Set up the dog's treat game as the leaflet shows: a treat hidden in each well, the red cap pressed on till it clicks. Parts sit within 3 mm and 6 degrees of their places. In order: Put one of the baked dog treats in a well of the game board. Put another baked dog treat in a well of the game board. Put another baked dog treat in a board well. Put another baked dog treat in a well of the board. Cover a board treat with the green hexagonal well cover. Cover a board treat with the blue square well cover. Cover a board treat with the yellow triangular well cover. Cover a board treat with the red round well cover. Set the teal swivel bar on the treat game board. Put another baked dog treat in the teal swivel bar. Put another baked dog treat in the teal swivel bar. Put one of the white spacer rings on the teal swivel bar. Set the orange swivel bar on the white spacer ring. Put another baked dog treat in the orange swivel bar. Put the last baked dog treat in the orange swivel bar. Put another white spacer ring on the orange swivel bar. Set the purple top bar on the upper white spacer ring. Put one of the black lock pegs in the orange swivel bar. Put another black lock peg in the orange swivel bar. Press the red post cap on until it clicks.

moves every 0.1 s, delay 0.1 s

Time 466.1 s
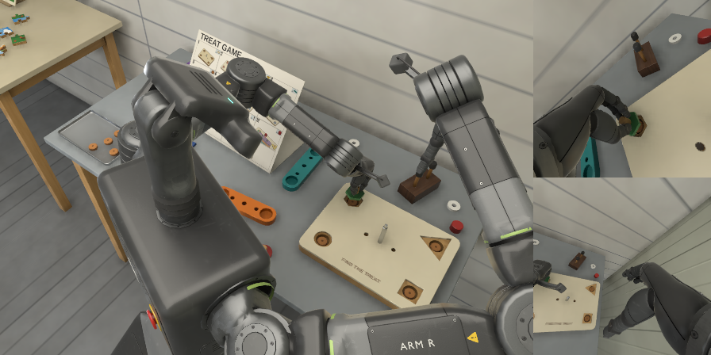C549 R583639383500600500584500554096t515488623i521606624m504606625r487607622l472604602e582622299 L566732440500600500439499420009t515468624i524445625m506442626r490457556l478458551e487663463

L499516499503499499500e506506495
L500517498
L500512499501499500500
L499508499
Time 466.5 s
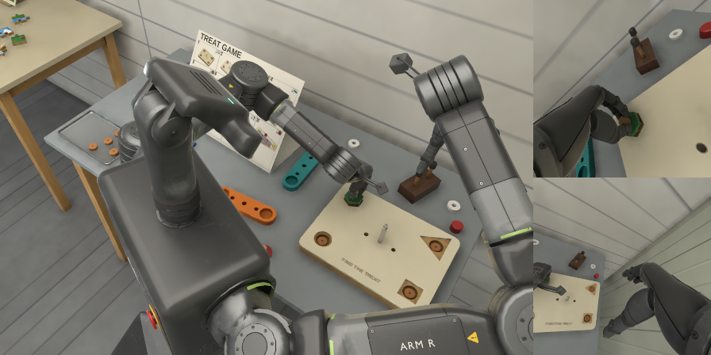C549 R583639383500600500584500554096t515488623i521606624m504606625r487607622l472604602e582622299 L566737439500600502440502420009t515468624i524445625m506442626r490457556l478458551e489665462

L498507500
L499504500
hold
hold
